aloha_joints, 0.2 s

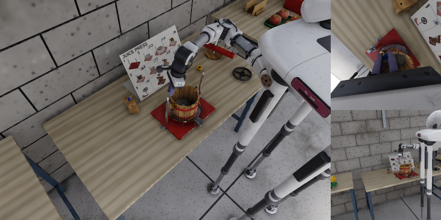R joints -4 93 -77 119 -90 90 -140, 432 422 960, 4 23 -97, 99 -11 2, 15. Torso joints 602. Base. Camera -228 721 1806, 54 -22 -81, -38 -93 0
[-0.074, 1.631, -1.344, 2.080, -1.569, 1.572, -2.438, 0.13, 0.602, 0.000, 0.000, 0.000]

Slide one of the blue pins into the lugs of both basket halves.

[-0.080, 1.617, -1.361, 2.125, -1.582, 1.555, -2.421, 0.00, 0.602, 0.000, 0.000, 0.000]
